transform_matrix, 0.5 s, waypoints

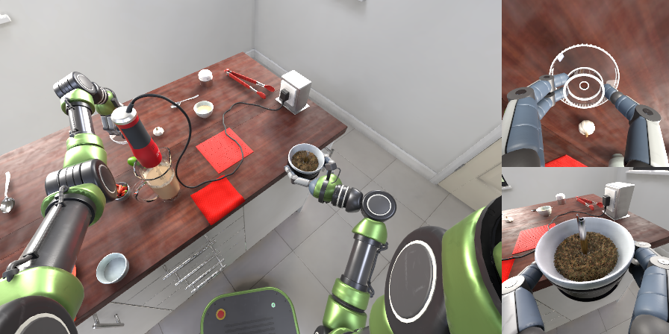R 481 -237 107, 93 20 -30, 21 -98 0, 98, tips 0 -58 145, 12 58 146, -12 57 147. L 796 390 47, 0 0 -100, 97 -24 0, 47, tips 0 32 145, 12 -32 146, -12 -33 146. Base. Head -9 56. Camera 105 -10 696, 55 -8 -83, -15 -99 0
right matrix: 0.296 0.206 0.933 0.481 0.066 -0.979 0.195 -0.237 0.953 0.004 -0.303 0.107; gripper: 0.098; thumb: 0.000 -0.058 0.145; index: 0.012 0.058 0.146; middle: -0.012 0.057 0.147
left matrix: 0.240 0.971 0.000 0.796 0.971 -0.240 0.000 0.390 0.000 0.000 -1.000 0.047; gripper: 0.047; thumb: 0.000 0.032 0.145; index: 0.012 -0.032 0.146; middle: -0.012 -0.033 0.146
base: 0.000 0.000 0.000
head: -0.149 0.979

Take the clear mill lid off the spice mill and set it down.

right matrix: 0.296 0.206 0.933 0.480 0.066 -0.979 0.195 -0.237 0.953 0.004 -0.303 0.108; gripper: 0.083; thumb: 0.000 -0.029 0.145; index: 0.012 0.034 0.147; middle: -0.012 0.033 0.146
left matrix: 0.240 0.971 0.002 0.797 0.971 -0.240 0.001 0.390 0.001 0.001 -1.000 0.037; gripper: 0.032; thumb: 0.000 0.007 0.137; index: 0.012 -0.010 0.139; middle: -0.012 -0.011 0.141
